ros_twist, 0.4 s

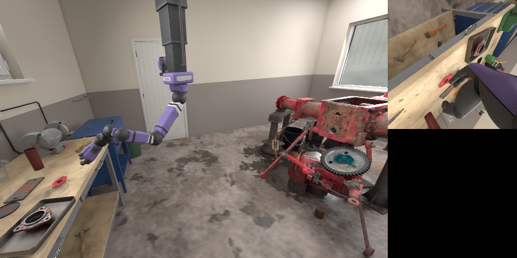R 8 685 1019, 78 46 -43, -63 61 -48, 44, tips 15 18 122, 23 77 123, 6 77 123, -8 31 78, -18 32 70. Base. Camera -1012 641 1474, 74 -56 -36, -62 -78 -5

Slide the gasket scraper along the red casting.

twist: {linear: {x: 0.000, y: 0.000, z: 0.000}, angular: {x: 0.00, y: 0.00, z: 0.00}}
gripper: {position: 0.044}
thumb: {thumb_x: 0.000, thumb_y: 0.000, thumb_z: 0.000}
index: {index_x: 0.000, index_y: 0.000, index_z: 0.000}
middle: {middle_x: 0.000, middle_y: 0.000, middle_z: 0.000}
ring: {ring_x: 0.000, ring_y: 0.000, ring_z: 0.000}
little: {little_x: 0.000, little_y: 0.000, little_z: 0.000}
cmd_vel: {linear: {x: -0.120, y: -0.293}, angular: {z: -0.509}}
